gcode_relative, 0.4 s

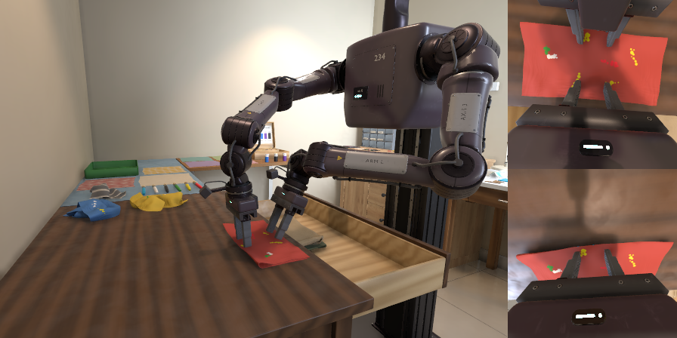R 545 3 138, -9 0 -100, -1 -100 0, 45. L 450 3 142, 44 0 -90, -1 -100 -1, 43. Base. Camera 801 671 451, -39 -91 -17, -92 39 0

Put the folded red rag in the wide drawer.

T1 G91 G1 X-1.2 Y-0.4 Z-4.5 A-0.1 B0.1 C0.0 S33.0
T2 G91 G1 X0.7 Y0.1 Z-1.5 A-0.5 B0.0 C0.0 S34.2
